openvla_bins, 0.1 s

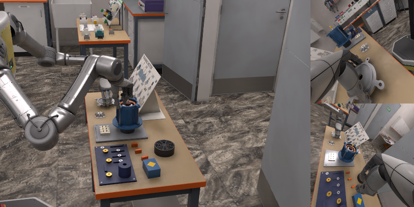R -146 3 1511, -4 90 43, 44 -37 82, 21, tips 14 25 134, 16 77 135, 7 47 80, -11 44 71. L -318 -12 2207, -1 94 35, -29 -34 89, 104, tips 8 13 132, 25 -105 136, 7 -109 135, -12 -105 131. Base. Camera 963, 4 -90 -43

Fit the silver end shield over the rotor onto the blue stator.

128 128 128 128 128 128 53 128 128 128 128 128 128 128 128 128 128 128 128 129 122 123 128 128 128 218 127 129 128 128 128 128 128 128 128 128 128 128 128 128 128
